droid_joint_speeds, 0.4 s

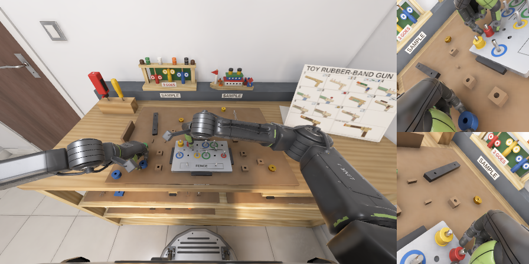R joints 74 19 -81 107 42 -80 66, 474 44 42, 2 2 -100, 93 35 3, 14, tips 16 26 124, 15 68 125, 7 43 70, -10 41 62, -21 39 57. L joints 79 75 -92 139 -131 60 -126, 378 223 30, -1 1 -100, -95 33 1, 12, tips 15 -28 124, 15 -65 125, 7 -45 63, -10 -42 56, -22 -41 51. Torso joints 363. Base. Head 0 46. Camera 103 2 493, 69 0 -72, 0 -100 0

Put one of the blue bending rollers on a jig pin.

[0.09, -0.01, 0.09, 0.02, 0.12, -0.09, -0.04, 0.86, 0.000, 0.000, 0.000, 0.000, 0.000, 0.000, 0.000, 0.002, 0.005, 0.000, 0.000, 0.003, -0.001, 0.000, 0.003, 0.08, -0.01, 0.06, 0.02, 0.14, 0.08, -0.03, 1.00, 0.000, 0.000, 0.000, 0.000, 0.000, 0.000, 0.000, 0.000, 0.000, 0.000, 0.000, 0.000, 0.000, 0.000, 0.000, 0.000, 0.000, 0.000, 0.000, 0.00, 0.00]
